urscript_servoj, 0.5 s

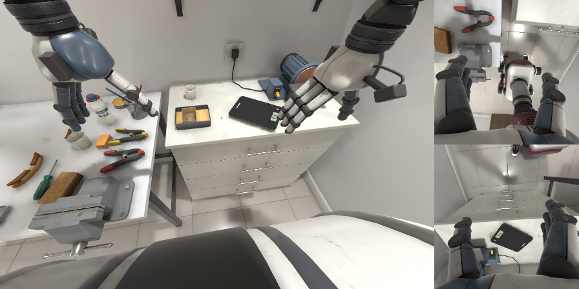R joints 168 59 48 126 121 86 144, 441 -282 222, -2 0 -100, 0 100 0, 126, tips 0 -75 145, 23 74 147, 0 74 147, -23 74 147. L joints 168 31 44 112 -43 -72 142, 493 168 249, -2 0 -100, 0 -100 0, 126, tips 0 76 145, 23 -74 147, 0 -74 147, -23 -74 147. Torso joints 126. Camera 220 -11 455, 60 -9 -79, -15 -99 0
servoj([2.9241, 1.0295, 0.8306, 2.1920, 2.1049, 1.4993, 2.5150]) # right
rq_move(0) # right
set_thumb([0.000, -0.075, 0.145]) # right
set_index([0.023, 0.074, 0.147]) # right
set_middle([0.000, 0.074, 0.147]) # right
set_ring([-0.023, 0.074, 0.147]) # right
servoj([2.9298, 0.5325, 0.7685, 1.9577, -0.7478, -1.2567, 2.4719]) # left
rq_move(0) # left
set_thumb([0.000, 0.076, 0.145]) # left
set_index([0.023, -0.074, 0.147]) # left
set_middle([0.000, -0.074, 0.147]) # left
set_ring([-0.023, -0.074, 0.147]) # left
set_torso([0.126])

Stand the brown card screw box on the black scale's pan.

servoj([2.9602, 1.1066, 0.9760, 2.2442, 2.1074, 1.5987, 2.5825]) # right
servoj([2.9584, 0.6445, 0.9368, 2.0157, -0.8297, -1.3674, 2.5997]) # left
set_torso([0.102])
